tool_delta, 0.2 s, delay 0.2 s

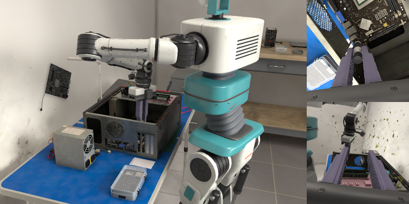R 122 386 1603, -49 -1 -87, -87 0 49, 42. L -46 587 1200, -4 99 -11, 67 11 74, 17. Base. Camera 739, 0 38 93, 100 -1 0

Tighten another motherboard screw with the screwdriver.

R500500500 L500500501500500599483 B500500500
